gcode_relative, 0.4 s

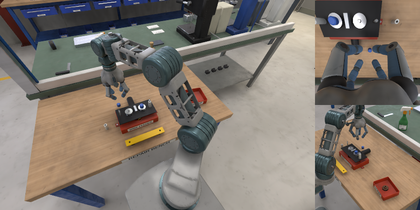R 579 53 153, -1 0 -100, 77 64 -1, 45, tips 0 -31 157, 32 0 157, 0 33 157, -33 0 157. Base. Camera 8 126 687, 56 -31 -76, -48 -88 0

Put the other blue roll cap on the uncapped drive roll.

G91 G1 X37.0 Y6.0 Z-27.3 A0.0 B0.0 C0.0 S15.1
M100 (thumb) 0.0 7.7 -2.1
M100 (index) -9.8 0.0 -2.8
M100 (middle) 0.0 -9.4 -2.8
M100 (ring) 9.9 0.0 -2.8
